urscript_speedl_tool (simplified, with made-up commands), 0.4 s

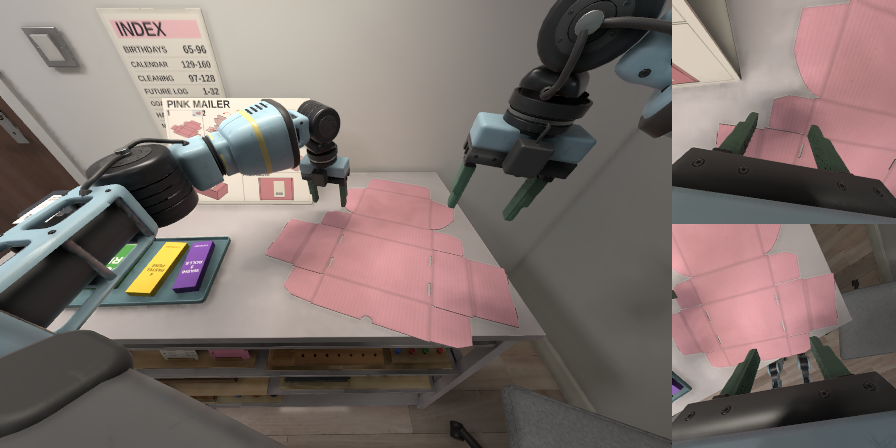R 223 208 274, -3 100 5, 94 4 -33, 70. L -18 359 496, 9 99 8, 94 -6 -33, 70. Base. Camera 427, 0 67 74, 100 0 0

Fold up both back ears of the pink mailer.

right: speedl(in_tool([0.186, 0.067, 0.204, 0.04, 0.08, 0.01]), a=5)
right: rq_move(93)
left: speedl(in_tool([0.005, 0.002, 0.023, 0.00, 0.00, 0.00]), a=5)
left: rq_move(93)
set_base([0.000, 0.000, 0.000])
